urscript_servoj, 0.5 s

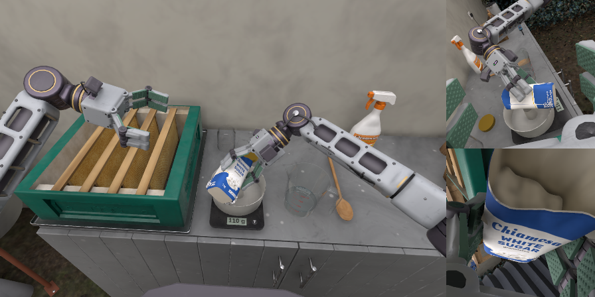R joints 56 32 -62 83 -67 80 43, 541 -3 963, -37 72 -59, -22 -68 -70, 72. L joints 28 46 -12 106 122 -82 117, 515 173 1160, -6 -96 -28, -99 10 -11, 112. Torso joints 374. Camera 110 6 1465, 73 4 -68, 6 -100 0
servoj([0.9814, 0.5655, -1.0793, 1.4536, -1.1630, 1.3910, 0.7536]) # right
rq_move(91) # right
servoj([0.4957, 0.8114, -0.2022, 1.8583, 2.1284, -1.4359, 2.0468]) # left
rq_move(0) # left
set_torso([0.374])

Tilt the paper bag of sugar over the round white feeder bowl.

servoj([0.9751, 0.4633, -1.0444, 1.1981, -0.9722, 1.5551, 0.7534]) # right
rq_move(112) # right
servoj([0.4947, 0.8117, -0.2015, 1.8593, 2.1290, -1.4357, 2.0467]) # left
